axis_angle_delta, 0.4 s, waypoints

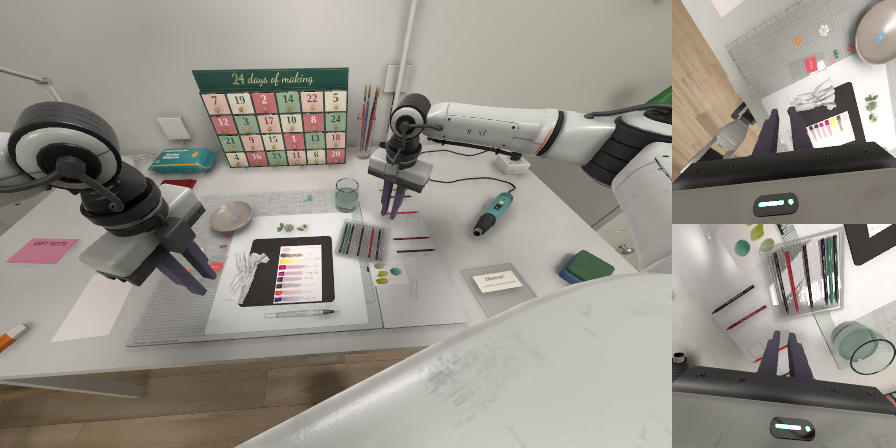R 479 -325 48, 2 -5 -100, 84 55 -1, 15. L 404 118 118, 0 0 -100, 81 -59 0, 20. Base. Head -22 49. Camera 142 -30 482, 61 -25 -75, -38 -92 0

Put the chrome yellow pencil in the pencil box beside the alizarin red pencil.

right position: 5.6 -6.5 -0.1; rotation: 0.05 0.01 -1.00 28.3; gripper: 1.8
left position: 0.0 0.0 0.0
base: 0.0 0.0 0.0
